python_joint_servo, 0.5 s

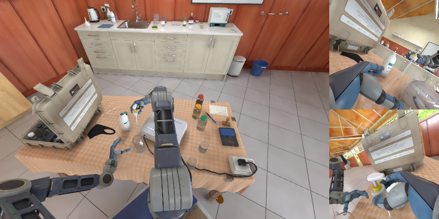R joints 35 81 2 45 56 104 -56, 712 -286 183, -56 77 -32, 81 59 0, 30, tips 13 18 104, 20 61 105, 5 61 105, -9 36 47. L joints 29 96 39 120 -52 -64 32, 606 -125 88, 12 -98 -14, -99 -11 -6, 81, tips 13 11 103, 18 -89 104, 3 -90 105, -11 -90 102. Torso joints 597. Camera 125 -51 829, 54 -44 -72, -63 -77 0
right.servo_j([0.610, 1.421, 0.038, 0.785, 0.982, 1.811, -0.976])
right.gripper.move(0.030)
right.move_thumb(0.013, 0.018, 0.104)
right.move_index(0.020, 0.061, 0.105)
right.move_middle(0.005, 0.061, 0.105)
right.move_ring(-0.009, 0.036, 0.047)
left.servo_j([0.512, 1.679, 0.687, 2.102, -0.914, -1.124, 0.559])
left.gripper.move(0.081)
left.move_thumb(0.013, 0.011, 0.103)
left.move_index(0.018, -0.089, 0.104)
left.move_middle(0.003, -0.090, 0.105)
left.move_ring(-0.011, -0.090, 0.102)
torso.move(0.597)

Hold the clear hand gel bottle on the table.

right.gripper.move(0.015)
right.move_thumb(0.013, 0.026, 0.103)
right.move_index(0.020, 0.057, 0.105)
right.move_middle(0.005, 0.058, 0.104)
right.move_ring(-0.008, 0.036, 0.048)
left.servo_j([0.521, 1.717, 0.661, 2.202, -0.940, -1.167, 0.528])
left.move_index(0.018, -0.090, 0.104)
left.move_middle(0.003, -0.091, 0.105)
